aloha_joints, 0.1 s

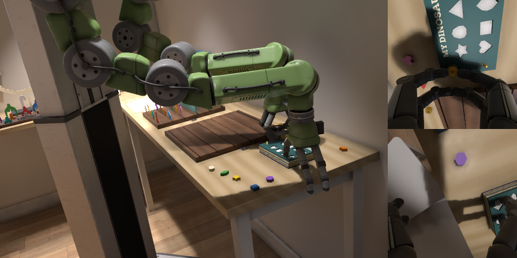R joints -23 9 44 35 149 106 56, 526 3 -1, -1 5 -100, -38 92 5, 126, tips 19 -94 133, 18 95 133, -18 95 133, -18 -94 134. L joints 2 -28 75 44 34 -114 68, 442 224 15, -4 6 -100, -84 -54 0, 14, tips 18 15 130, 18 -15 131, -18 -8 128, -18 9 128. Torso joints 727. Base. Camera 593 -839 454, -36 87 -34, 93 33 -16
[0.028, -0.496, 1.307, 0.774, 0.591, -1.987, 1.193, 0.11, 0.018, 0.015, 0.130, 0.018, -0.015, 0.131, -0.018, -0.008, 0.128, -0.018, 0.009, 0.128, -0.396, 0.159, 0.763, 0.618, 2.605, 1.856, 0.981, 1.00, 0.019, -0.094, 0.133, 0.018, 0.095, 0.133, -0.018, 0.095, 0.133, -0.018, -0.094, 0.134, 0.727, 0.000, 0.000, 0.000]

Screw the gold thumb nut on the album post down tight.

[0.028, -0.465, 1.227, 0.860, 0.581, -1.989, 0.678, 0.00, 0.018, 0.011, 0.128, 0.018, -0.008, 0.128, -0.018, -0.008, 0.128, -0.018, 0.008, 0.128, -0.420, 0.159, 0.778, 0.577, 2.565, 1.833, 1.024, 1.00, 0.019, -0.094, 0.133, 0.018, 0.085, 0.139, -0.018, 0.085, 0.139, -0.018, -0.094, 0.133, 0.724, 0.000, 0.000, 0.000]
